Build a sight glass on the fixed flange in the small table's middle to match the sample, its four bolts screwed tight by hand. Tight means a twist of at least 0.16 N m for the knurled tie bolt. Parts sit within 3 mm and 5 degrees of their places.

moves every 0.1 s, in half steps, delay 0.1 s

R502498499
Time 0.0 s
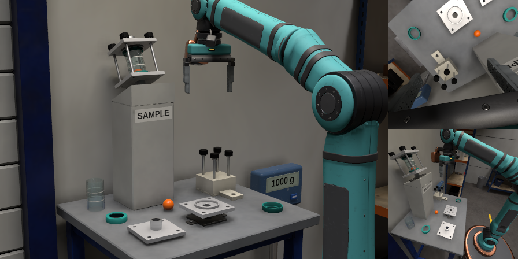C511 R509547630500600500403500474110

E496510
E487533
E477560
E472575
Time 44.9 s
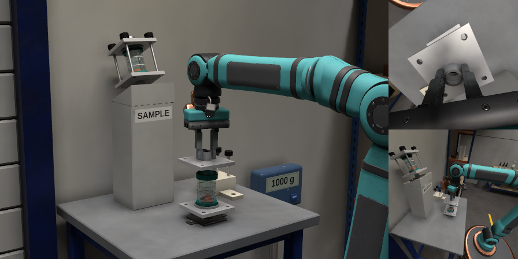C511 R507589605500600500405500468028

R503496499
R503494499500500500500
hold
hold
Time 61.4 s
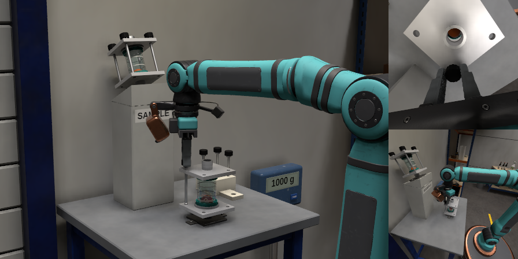C511 R494593608500600500501500400025

R502498500500638502500
R502498499501638502500
R502498499501638502500
R501498499501638501500
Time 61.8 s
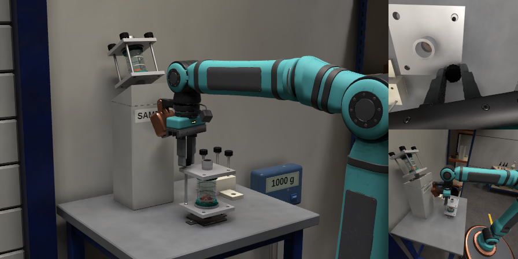C511 R494593608500600500429500430025

R501498498500638500500
R503498499500638500500
R502498498500638500500
R502498500500638500500
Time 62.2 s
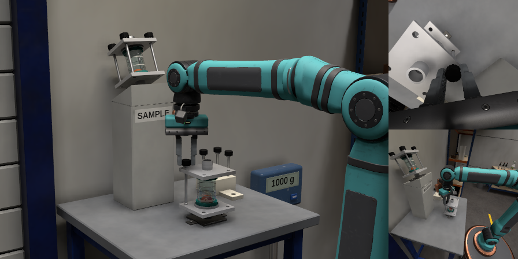C511 R494593608500600500400500502025

R502498500500638500500
R502498499500638500500
R502498499500640500500
R501498499500640500500
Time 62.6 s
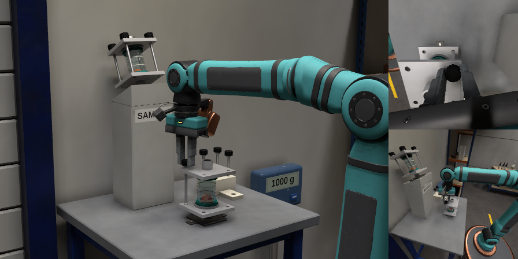C511 R494593608500600500432500573025

R503498499500638500500
R503498499500638500500
R502498498500638500500
R502498498500626500500
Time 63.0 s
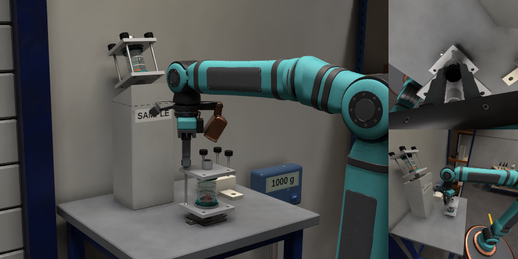C511 R494593608500600500505500600025

R502498499500584500500
R502498499500544500500
hold
hold
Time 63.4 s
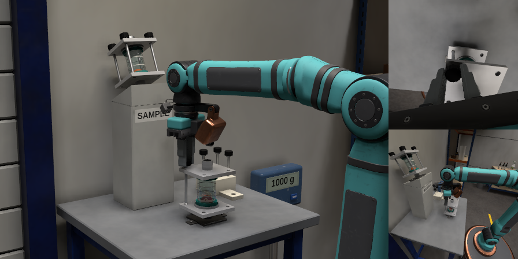C511 R494593608500600500557500582025

hold
R502498499501456502510
R502498499500410500500
R503498498500376500500
